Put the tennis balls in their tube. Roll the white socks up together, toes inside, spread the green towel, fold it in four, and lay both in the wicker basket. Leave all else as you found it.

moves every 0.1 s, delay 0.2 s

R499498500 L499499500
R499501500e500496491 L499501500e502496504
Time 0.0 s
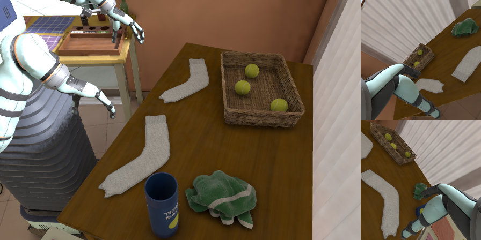C544 R442612373500600500600500496081t513490603i518589604m503590605e377618340 L452609464500600500400500505081t513510603i518411604m503410605e413599530

R499507501e499489476 L499506500e507489511
R499514501e500486467 L499513501e510489514
R500519500e501489467 L499520501e510495513
R500524499e500492471 L500525500e510500511
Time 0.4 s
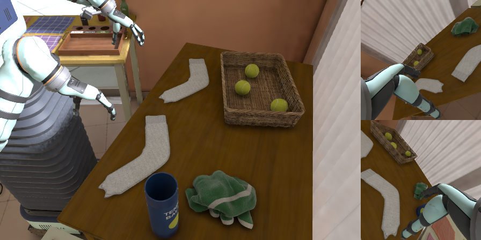C544 R442614374500600499600500495081t513490603i518589604m503590605e377616335 L452612464500600500400500505081t513510603i518411604m503410605e414596532

R499525500e500496477 L500525500e509503508
R499521501e503499483 L499521501e509505506
R499519501e504500485 L499519501500500501500e509507505
R499518500e504501487 L499518501e509507504
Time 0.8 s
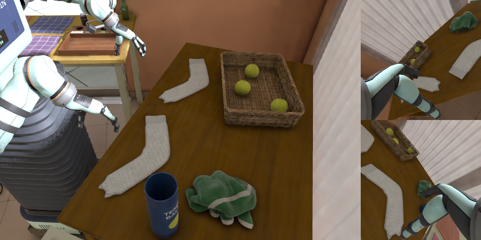C544 R443626373500600499600500495081t513490603i518589604m503590605e376612323 L452623464500600500400500505081t513510603i518411604m503410605e418596537

R499518500500500501500e505501489 L499519500e508507504
R499517501e505501490 L499517500e508507503
R499515501e504501491 L499515501e508507503
R498516500e504499491 L498515501e508506503
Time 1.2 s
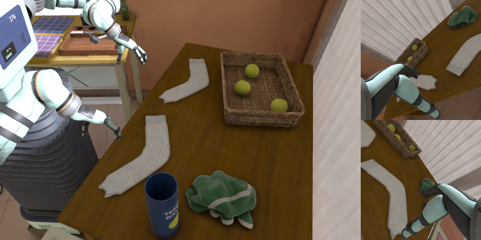C544 R443635373499600499600501495081t513490603i518589604m503590605e378613317 L452632464499600500400499505081t513510603i518411604m503410605e422599539

R498515500e504497490 L498515500e509504502
R499512501500500499500e505494491 L499512500500500499500e510500502
R499505501e506489492 L498506500e509495502
Re503488495 L498500501e506492501
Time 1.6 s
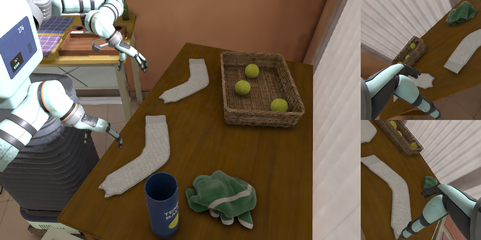C544 R442643373499600499600501495081t513490603i518589604m503590605e380612312 L452640464499600500400499505081t513510603i518411604m503410605e426602540

Le501495501
hold
hold
hold
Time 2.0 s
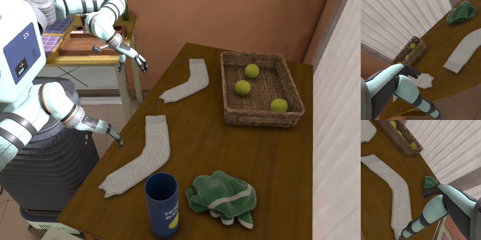C544 R442643373500600499600500495081t513490603i518589604m503590605e381608310 L452640464500600500400500505081t513510603i518411604m503410605e428599540

B501501498
B503503491
B507507480
B512511468
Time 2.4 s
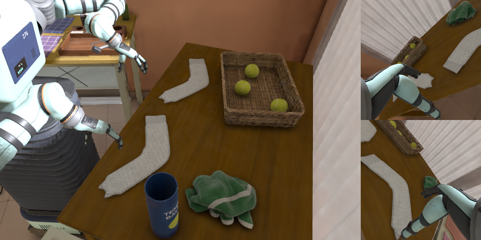C544 R442643373500600499600500495081t513490603i518589604m503590605e381608310 L452641464500600500400500505081t513510603i518411604m503410605e429599540

B517515457
B521518447
B524521439
B526523432
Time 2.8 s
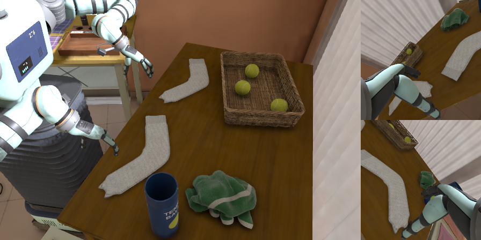C544 R440643367500600499599500484081t513490603i518589604m503590605e374608312 L460641457500600500401500516081t513510603i518411604m503410605e442599536

B528524428
B529525425
R499499500 B530525424
B529525425
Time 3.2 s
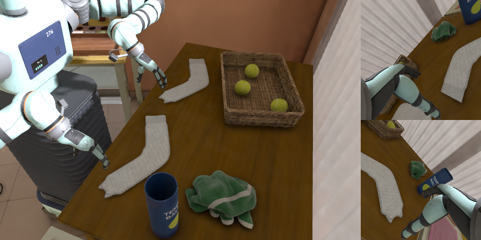C544 R435643358500600499593500464081t513490603i518589604m503590605e359608317 L473641441500600500407500536081t513510603i518411604m503410605e472599523

B528524428
B526522432
B524520439
L498498500 B520517448
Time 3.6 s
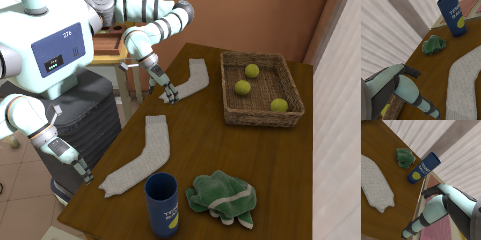C544 R428643349499600500583500444081t513490603i518589604m503590605e344608326 L484641421500600500417500556081t513510603i518411604m503410605e501599501

B516514458
B512511469
B507507481
B503503492
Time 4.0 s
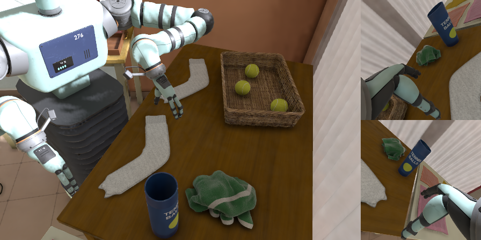C544 R422643343499600500573500432081t513490603i518589604m503590605e335608334 L488641407500600501427500568081t513510603i518411604m503410605e518599481

hold
hold
hold
hold
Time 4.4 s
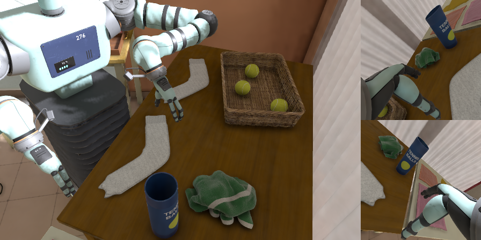C544 R421643343499600500572500430081t513490603i518589604m503590605e333608336 L488641405500600500428500570081t513510603i518411604m503410605e521599477

hold
hold
hold
hold
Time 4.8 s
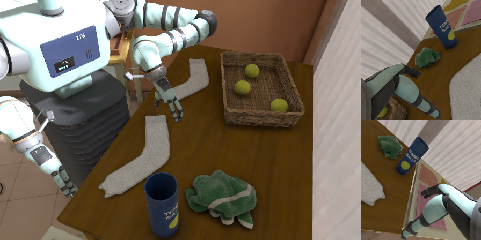C544 R421643343499600500572500430081t513490603i518589604m503590605e333608336 L488641404500600500428500570081t513510603i518411604m503410605e521599477

L507500508500499500500t500497501i500502501m500501500
L516501517500498500500t500489503i500507502m500504501
L525502525500497500500t500495501i500503501m500502500
L533504531500496500500t500502500i500499500
L536504535500495500500
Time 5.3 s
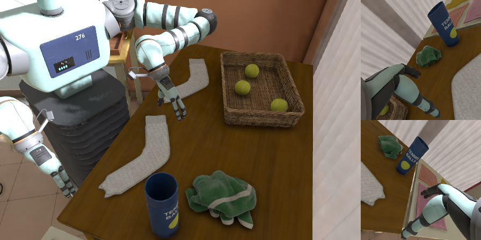C544 R421644342499600500572500430081t513490603i518589604m503590605e333608336 L491641408500600500427500569081t513507604i518414605m503412605e522599482

L536504536500495500500
L536504535500495499500
L536504534500495499500
L536504534500495500500
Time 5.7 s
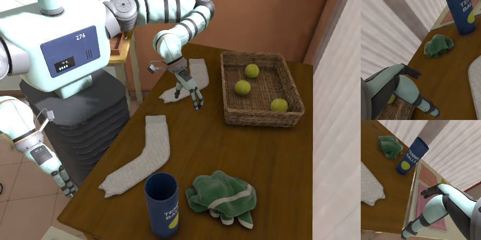C544 R421643343499600500572500430081t513490603i518589604m503590605e333608336 L507643422499600500423499564081t513508604i518413605m503413605e520596505

L536504534500495500500
L536504535500495500500
L536504535500495500500
L536504534500495499500
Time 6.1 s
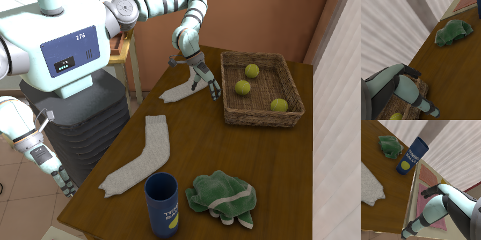C544 R421643343499600500572500430081t513490603i518589604m503590605e333608336 L523646437500600500418500558081t513508604i518413605m503413605e513587524

L536504534500494499500
L536504534500494500500
L536504535500495500500
L536504535500495500500
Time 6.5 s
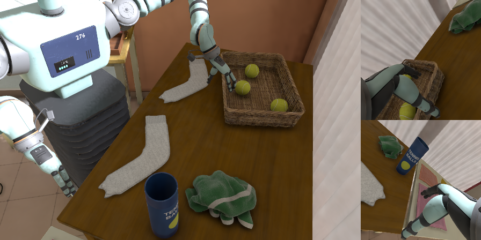C544 R421643343499600500572500430081t513490603i518589604m503590605e333608336 L539648452500600500414500551081t513508604i518413605m503413605e506578533

L536503534500495499500
L535503534500495499500
L533503532500495500500
L527503526500496500500
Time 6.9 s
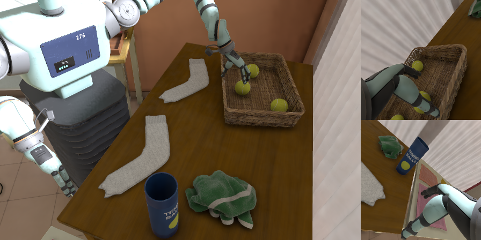C544 R421643343499600500572500430081t513490603i518589604m503590605e333608336 L556651467500600500411500545081t513508604i518413605m503413605e502573536

L519502519501497499500
L509500510
L502498503
hold
